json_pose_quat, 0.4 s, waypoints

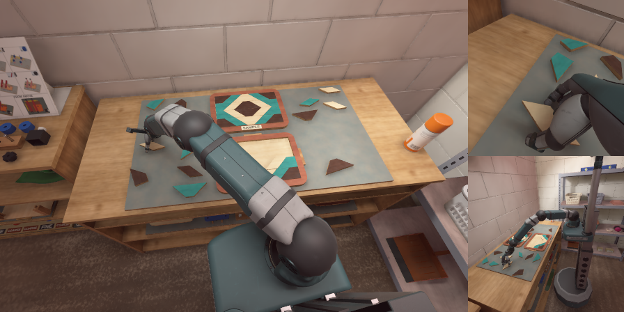R 667 417 37, -17 43 -89, 96 -12 -25, 37, tips 15 11 124, 15 83 125, 6 43 74. Base. Head -13 57. Camera 8 158 855, 53 -12 -84, -22 -98 0
{"arm": {"position": [0.667, 0.417, 0.037], "rotation": [0.228, -0.745, -0.623, -0.074], "gripper": 0.037, "thumb": [0.015, 0.011, 0.124], "index": [0.015, 0.083, 0.125], "middle": [0.006, 0.043, 0.074]}, "base": [0.000, 0.000, 0.000], "head": [-0.220, 1.001]}

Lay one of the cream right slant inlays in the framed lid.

{"arm": {"position": [0.583, 0.410, 0.042], "rotation": [0.228, -0.727, -0.644, -0.066]}}
